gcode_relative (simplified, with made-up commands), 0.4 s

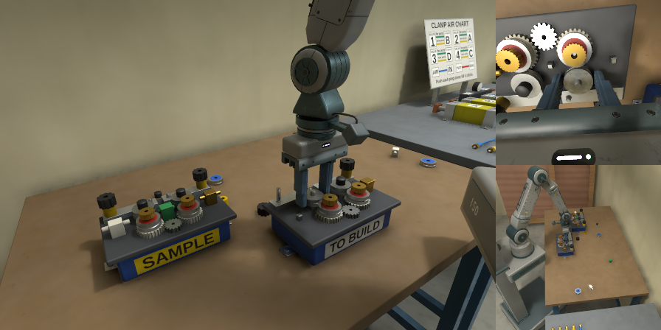R 416 -58 83, 0 0 -100, 61 79 0, 44. Base. Camera 345 397 359, 36 -83 -42, -92 -38 -5

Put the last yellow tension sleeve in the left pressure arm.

G91 G1 X1.4 Y0.1 Z22.8 A0.0 B0.0 C-0.5 S44.5
